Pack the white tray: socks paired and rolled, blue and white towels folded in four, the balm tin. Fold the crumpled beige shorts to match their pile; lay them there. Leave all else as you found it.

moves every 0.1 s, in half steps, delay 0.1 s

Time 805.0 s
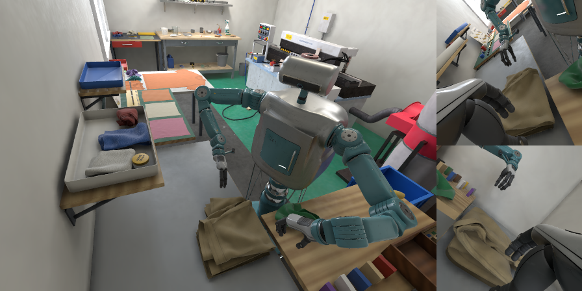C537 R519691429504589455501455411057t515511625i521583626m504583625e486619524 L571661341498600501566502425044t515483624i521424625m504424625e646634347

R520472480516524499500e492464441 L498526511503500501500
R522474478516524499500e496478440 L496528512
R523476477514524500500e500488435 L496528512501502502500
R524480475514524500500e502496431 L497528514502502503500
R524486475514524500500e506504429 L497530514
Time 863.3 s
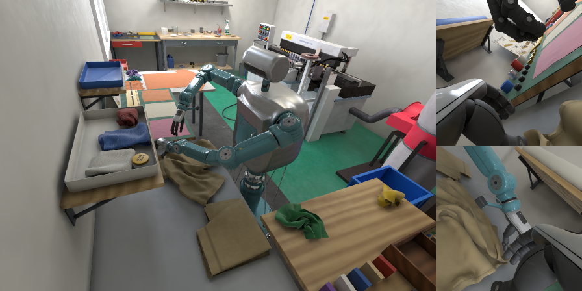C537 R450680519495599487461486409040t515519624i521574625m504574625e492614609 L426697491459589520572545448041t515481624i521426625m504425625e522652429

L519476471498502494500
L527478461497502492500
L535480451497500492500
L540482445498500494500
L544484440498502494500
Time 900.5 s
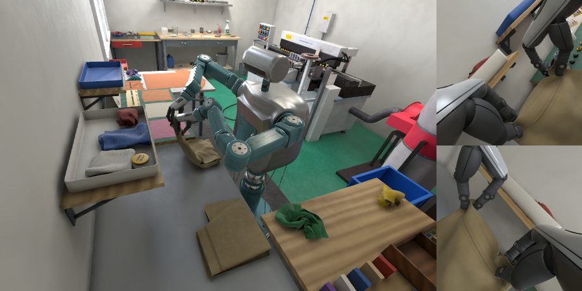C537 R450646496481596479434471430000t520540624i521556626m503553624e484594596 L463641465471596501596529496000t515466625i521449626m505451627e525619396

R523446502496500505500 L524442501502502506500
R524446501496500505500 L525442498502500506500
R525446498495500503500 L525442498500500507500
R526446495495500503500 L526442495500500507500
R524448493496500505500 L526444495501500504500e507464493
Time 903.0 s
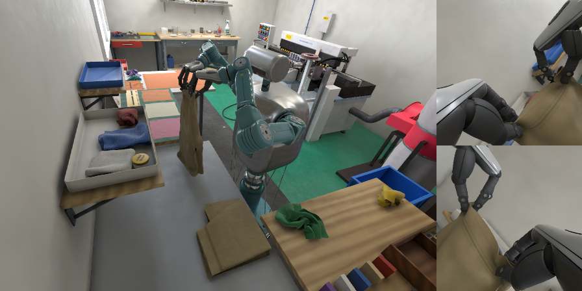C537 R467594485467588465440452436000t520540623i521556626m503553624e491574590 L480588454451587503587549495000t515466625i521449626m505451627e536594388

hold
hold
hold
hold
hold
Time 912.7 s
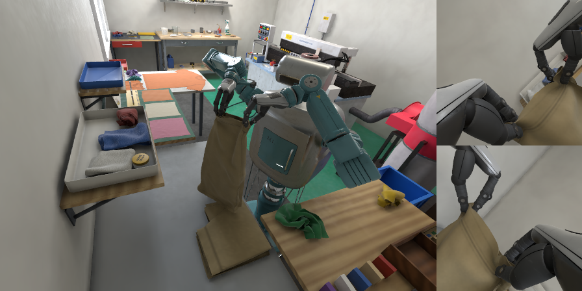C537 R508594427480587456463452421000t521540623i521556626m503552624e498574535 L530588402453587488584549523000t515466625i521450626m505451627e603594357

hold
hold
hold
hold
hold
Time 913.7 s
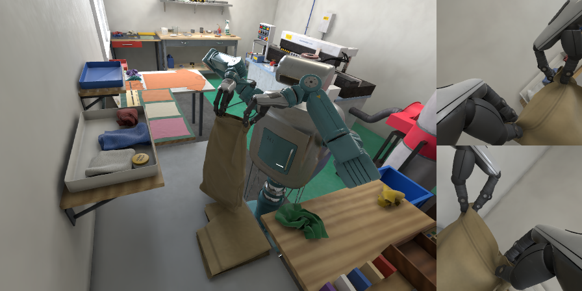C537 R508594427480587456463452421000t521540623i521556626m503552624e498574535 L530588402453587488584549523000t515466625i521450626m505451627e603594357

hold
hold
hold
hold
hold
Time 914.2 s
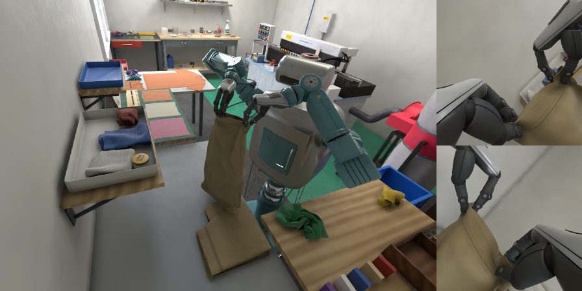C537 R508594427480587456463452421000t521540623i521556626m503552624e498574535 L530588402453587488584549523000t515466625i521450626m505451627e603594357

hold
hold
hold
hold
hold
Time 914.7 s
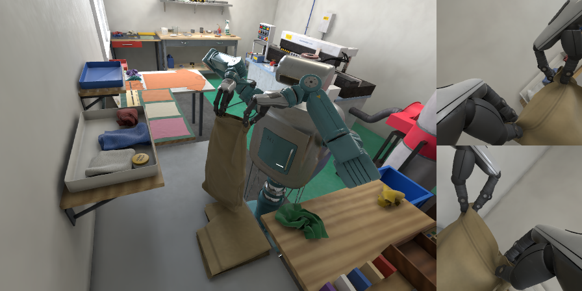C537 R508594427480587456463452421000t521540623i521556626m503552624e498574535 L530588402453587488584549523000t515466625i521450626m505451627e603594357

hold
hold
hold
hold
hold
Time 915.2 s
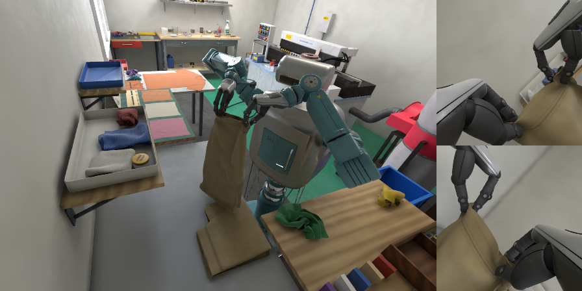C537 R508594427480587456463452421000t521540623i521556626m503552624e498574535 L530588402453587488584549523000t515466625i521450626m505451627e603594357

hold
hold
hold
hold
hold
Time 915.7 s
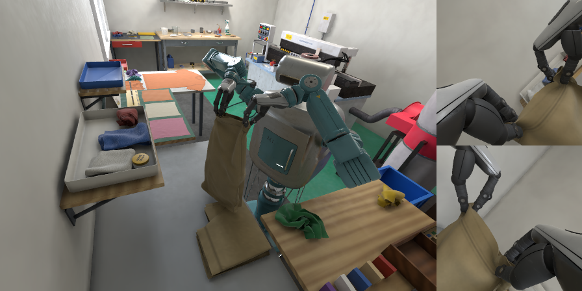C537 R508594427480587456463452421000t521540623i521556626m503552624e498574535 L530588402453587488584549523000t515466625i521450626m505451627e603594357

hold
hold
hold
hold
hold
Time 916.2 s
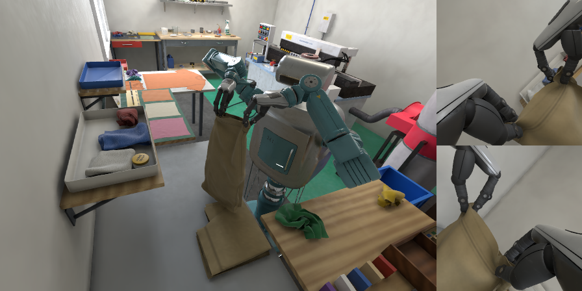C537 R508594427480587456463452421000t521540623i521556626m503552624e498574535 L530588402453587488584549523000t515466625i521450626m505451627e603594357

hold
hold
hold
hold
hold
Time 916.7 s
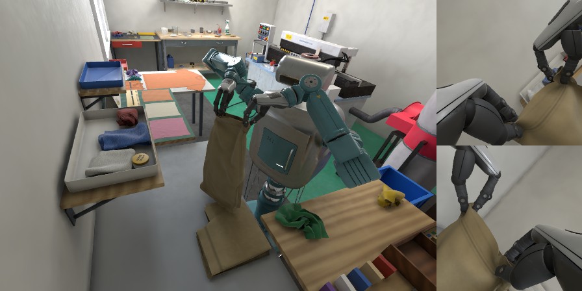C537 R508594427480587456463452421000t521540623i521556626m503552624e498574535 L530588402453587488584549523000t515466625i521450626m505451627e603594357

hold
hold
hold
hold
hold
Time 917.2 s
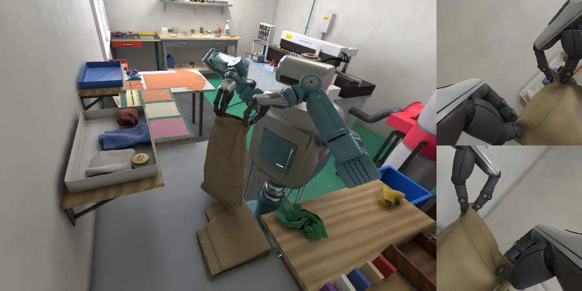C537 R508594427480587456463452421000t521540623i521556626m503552624e498574535 L530588402453587488584549523000t515466625i521450626m505451627e603594357

hold
hold
R488498486500498500500 L485494484500502500500
R478496474500496500500 L469490468
R471496467500494500500 L462490458500504500500
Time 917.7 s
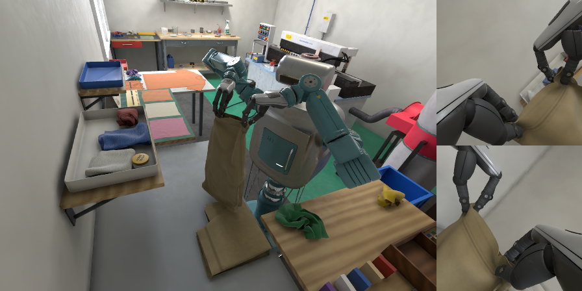C537 R505593424480588456464452420000t521540623i521556626m503552624e497575533 L526587398453587488585549522000t515466625i521450626m505451627e603595356

R472494468500494500500 L461490459500504500500
R473496470500494500500 L463490462500504500500
R474496472 L464490464
R474496472498496501500 L464492464501504502500
R474498472498494501500e497500481 L464492464
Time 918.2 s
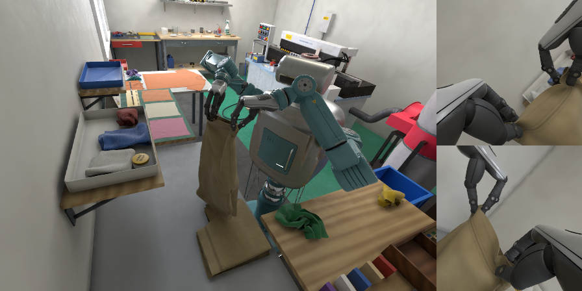C537 R498592416483588455468452418000t521540623i521556626m503552624e495576527 L516585388453588490586548519000t515466625i521450626m505451627e602598356

R474498472500494500500 L465492465500504500500
R475498473500494500500 L465494468498504501500
R475500473500494500500 L465496468498504501500
R475500473498496501500 L465498468
R476500475 L466498470501504502500
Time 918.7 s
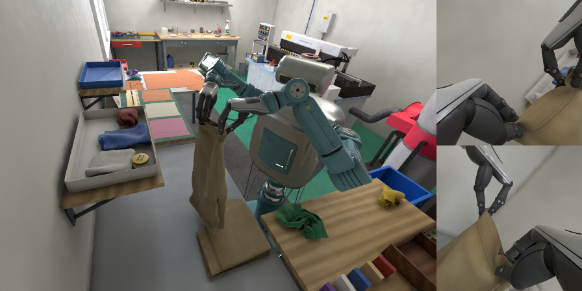C537 R491592408485588454472452417000t521540623i521556626m503552624e493577521 L507584379453588491586548516000t515466625i521450626m505451627e599599358

R476498475 L467498472501506502500
R476500475 L467498472501506502500
R476502475 L467500472499506503500
R476504478500502500500e501496480 L467500472499508503500
R477504477 L468498473500508500500
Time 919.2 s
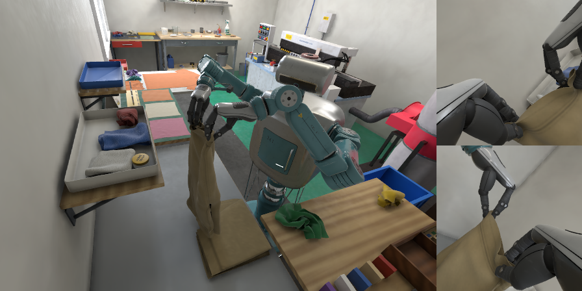C537 R485593402485588454472452417000t521540623i521556626m503552624e492577515 L497584371451587494587549510000t515466625i521450626m505451627e595600360

R478504478 L469498475500506500500
R476506478501502502500 L467500476499506503500
R476506478 L467502476499506503500
R478508478500502500500 L469502475500506500500
R480508480 L470500477501506502500
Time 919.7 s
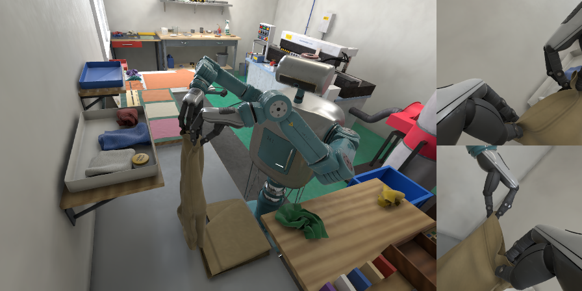C537 R479594395484588455471452417000t521540623i521556626m503552624e492578509 L489584365451587497587549505000t515466625i521450626m505451627e590599364

R478508481 L468502478499506503500
R477508479 L470504479498506501500
R478510481500502500500 L472502480500506500500
R488506489 L482500488
hold
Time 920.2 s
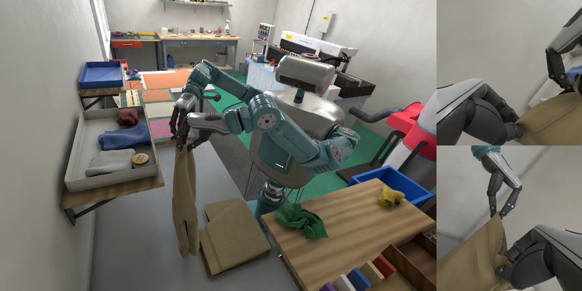C537 R474597391484588455470452417000t521540623i521556626m503552624e491580504 L482585360451587500587549500000t515466625i521450626m505451627e584596369

hold
hold
hold
hold
R499498503
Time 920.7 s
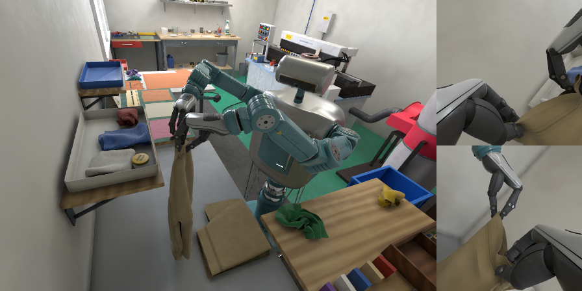C537 R473597391484588455470452418000t521540623i521556626m503552624e491580504 L481585360450587500587550501000t515466625i521450626m505451627e584596370

hold
hold
R500500500
hold
hold
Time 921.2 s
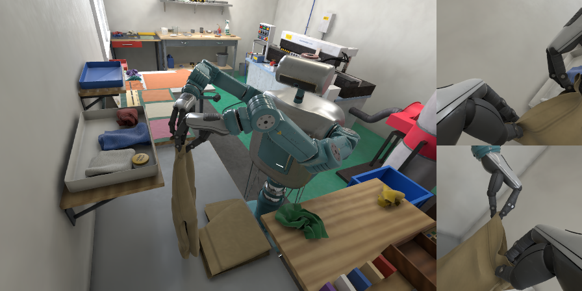C537 R473597391484588455470452418000t521540623i521556626m503552624e491580504 L481585360450587500587550501000t515466625i521450626m505451627e584596370

hold
hold
hold
hold
hold
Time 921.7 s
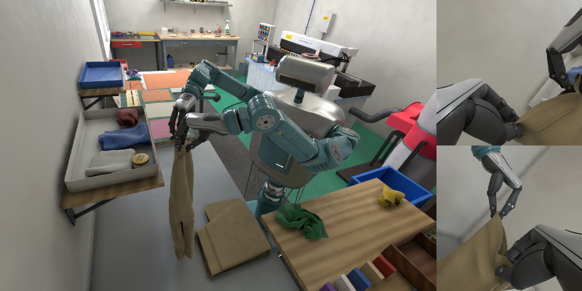C537 R473597391484588455470452418000t521540623i521556626m503552624e491580504 L481585360450587500587550501000t515466625i521450626m505451627e584596370

hold
hold
hold
hold
hold
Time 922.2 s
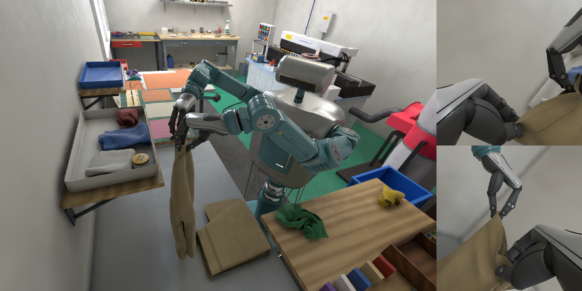C537 R473597391484588455470452418000t521540623i521556626m503552624e491580504 L481585360450587500587550501000t515466625i521450626m505451627e584596370

hold
hold
hold
hold
hold
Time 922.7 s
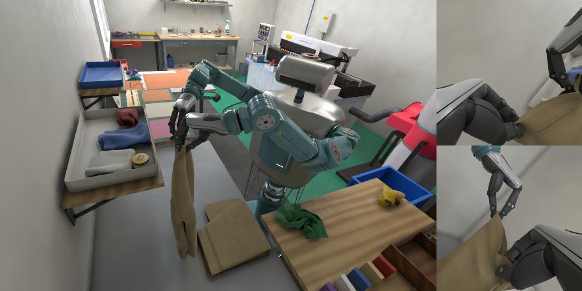C537 R473597391484588455470452418000t521540623i521556626m503552624e491580504 L481585360450587500587550501000t515466625i521450626m505451627e584596370

hold
hold
hold
hold
hold
hold
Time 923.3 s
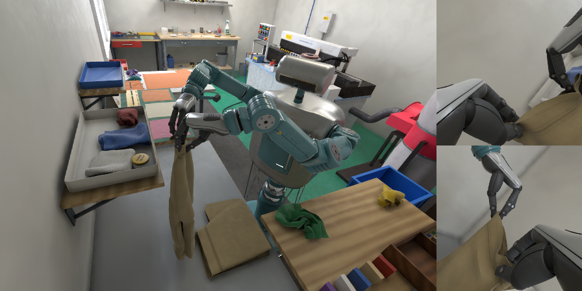C537 R473597391484588455470452418000t521540623i521556626m503552624e491580504 L481585360450587500587550501000t515466625i521450626m505451627e584596370

hold
hold
hold
hold
hold
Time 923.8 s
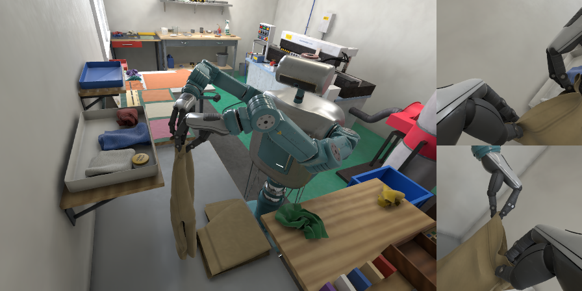C537 R473597391484588455470452418000t521540623i521556626m503552624e491580504 L481585360450587500587550501000t515466625i521450626m505451627e584596370

hold
R502512506 L502512506500502500500
R503524512503502501500e499498513 L502524511499504498500
R504530514504504499500e500498514 L503530512
R509526513e499500513 L506528513501502497500e511518483
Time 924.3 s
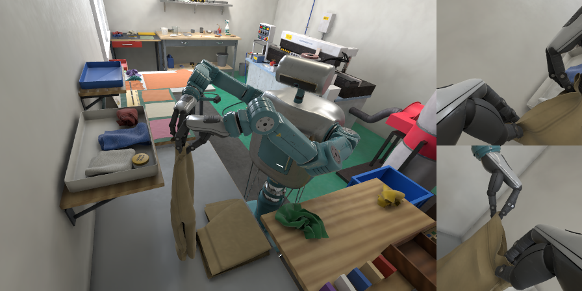C537 R474600392483588456469453417000t521540623i521556626m503552624e491580506 L482588361451587500587549499000t515466625i521450626m505451627e585600368

R512526511503504498500 L511526509502504496500
R514520510 L513522508502504496500
R517518508503504498500 L516520506501502497500
R522518507 L519518507501502497500
R528516506504504499500 L525516505499502496500
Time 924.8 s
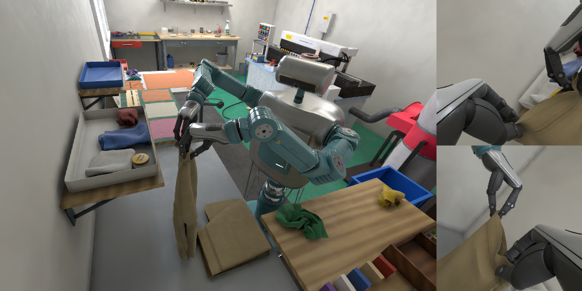C537 R477606395483589458466455417000t521540623i521556626m503552624e491581508 L485595364453588501588547497000t515466625i521450626m505451627e588604364

R530516506 L529516507
R534514508504504499500 L533516507501502497500
R535514510 L534516508501504497500
R537510509502504499500 L537512509501504497500
R537510509503504498500e507486500 L537512509499502496500
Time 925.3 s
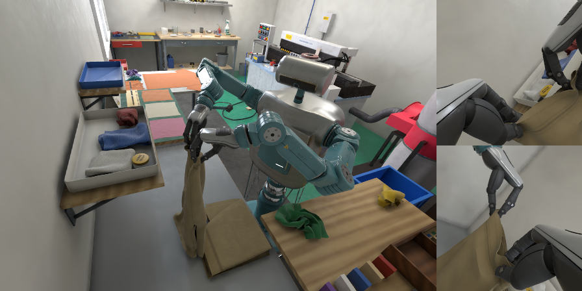C537 R486610397482590461463457417000t521540623i521556626m503552624e491580509 L493600366455589502589545495000t515466625i521450626m505451627e595610358

R537508509503504498500 L536510507499502496500
R537508509 L536510507
R536508507503502498500 L535508506502502496500
R535506506506504498500m501492496 L533506507501502494500
R535504506 L533508507501502494500
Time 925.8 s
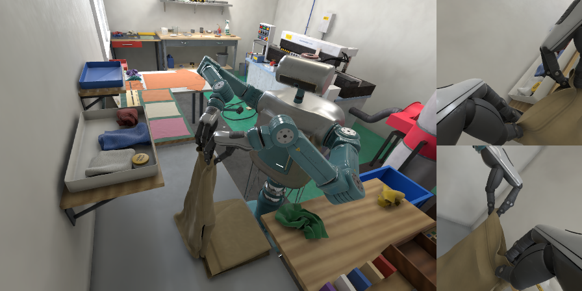C537 R495612400483592464459460418000t521540623i521556626m503552624e493576507 L502602368458591503591542494000t516466625i521450626m505451627e602612354

R536504507503502498500 L535508506499502496500
R535504506503502498500i498475488 L535506503499502496500
R537504505503504498500 L534504504499502496500
R538504503503504498500t499529485e514482486 L535506503501502494500
R537504502504504499500e514480486 L535506503
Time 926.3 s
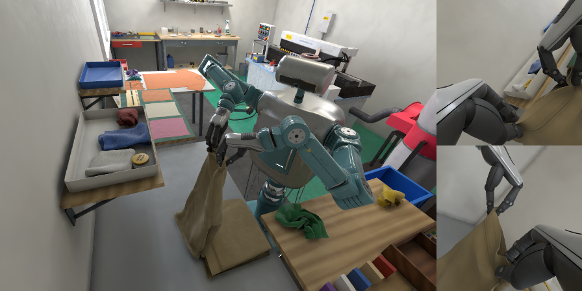C537 R505614401483593467456463418000t521540624i521556626m503551624e496573505 L512604369462592503592539492000t516466625i521450626m505451626e608614351

R535504503506502498500e513484484 L535504503499502496500
R538502503505502497500e513484484 L537502502499502496500
R538500503503504498500 L537502502501502494500
R537500502503504498500 L534500501
R524500501 L522500500501502497500
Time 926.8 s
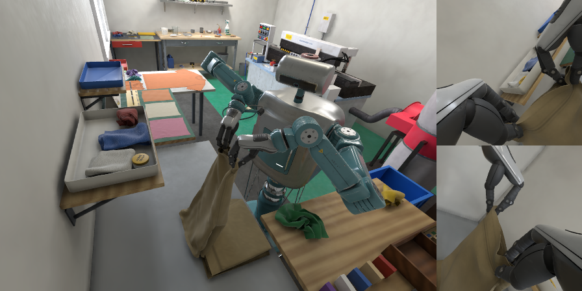C537 R515614402483594471453467418000t521540624i522556626m503551624e499569500 L522606370465594503593535491000t516466625i521450626m505451626e615615349

hold
R498500501
hold
hold
hold
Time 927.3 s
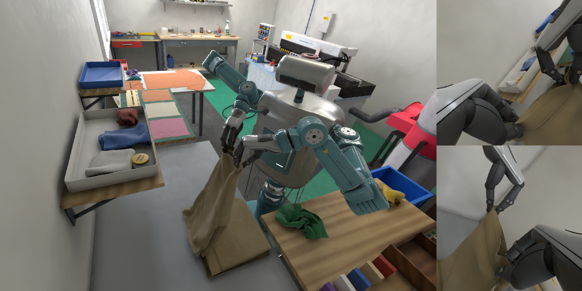C537 R517615402484595472453468418000t521540624i522556626m503551624e500569500 L523606370466594504593534490000t516466625i521450626m505451626e615615349

hold
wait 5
R503500501 L503500501
R508500502 L508500502
R518498502502500499500 L518498502499500498500
R526498502 L526498502
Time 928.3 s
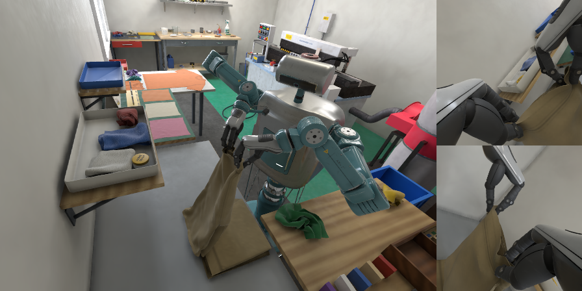C537 R518615402484595472453468418000t521540624i522556626m503551624e500568499 L524606370466594504594534490000t516466625i521450626m505451626e617615349

R531498503504502499500 L531498503501500497500
R534498504 L534500504501500494500e523492495
R535498503503502498500 L535500503e527492494
R538500503505502497500 L537500505499500496500
R539498505 L539500505499500496500
